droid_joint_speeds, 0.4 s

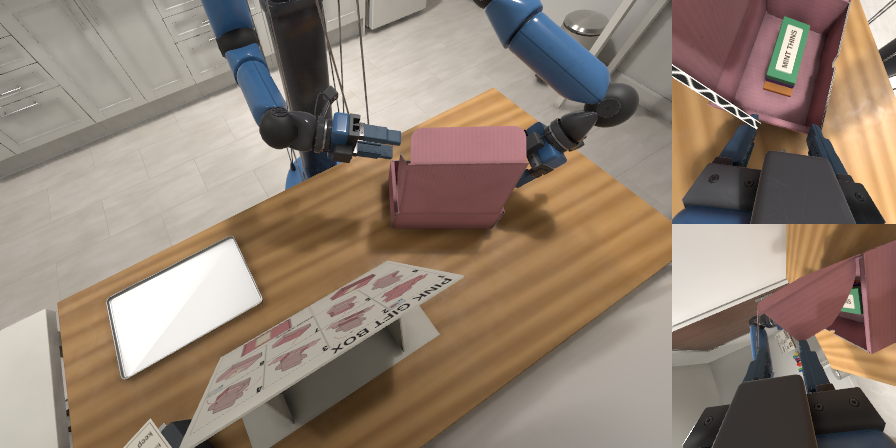R joints 6 -13 109 73 -66 23, 465 -60 217, 51 83 -22, -26 -9 -96, 41. L joints 8 41 36 27 -97 -123, 582 185 87, -26 -49 -83, -91 41 4, 69. Torso joints 786. Base. Camera 811 -344 692, -45 19 -87, 49 87 -6

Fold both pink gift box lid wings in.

[-0.02, 0.21, -0.12, -0.45, -0.52, -1.00, 0.45, 0.00, 0.00, -0.01, 0.00, 0.00, 0.00, 0.27, 0.000, 0.000, 0.000, 0.000]
